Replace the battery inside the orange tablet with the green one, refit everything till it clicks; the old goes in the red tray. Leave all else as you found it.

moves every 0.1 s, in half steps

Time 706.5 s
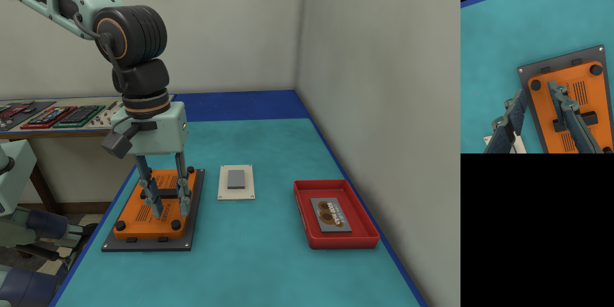C530 R468576340501600500400501502043e392478373

R458422512502500501540
R442424518502500501540
R435426520
R439436521499500502500
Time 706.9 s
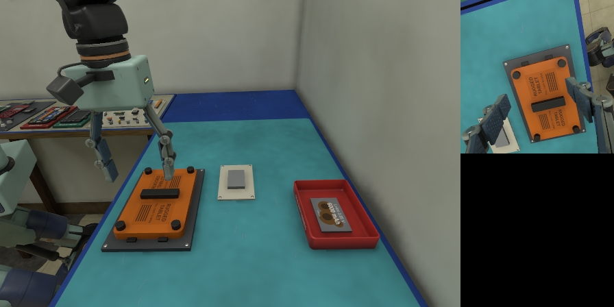C530 R456559344501600500400501502089e378469376

R451450516
R470470509
R489488503
hold
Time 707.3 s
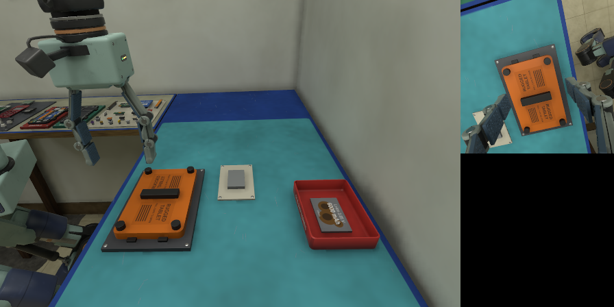C530 R451553346501600500400501502089e370465378

hold
R500500500
hold
hold
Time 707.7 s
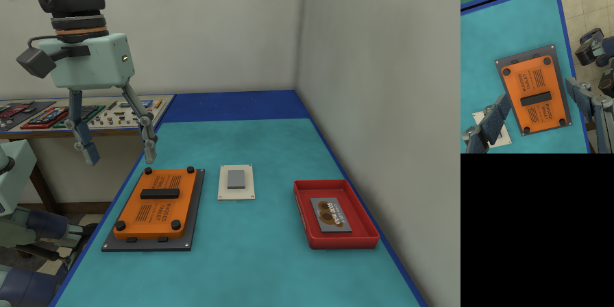C530 R451554346500600500400500502089e371465378

hold
hold
hold
hold
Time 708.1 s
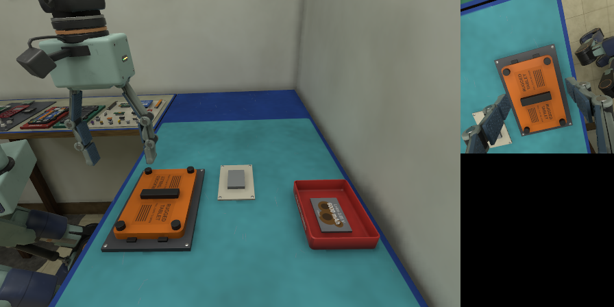C530 R451554346500600500400500502089e371465378

done
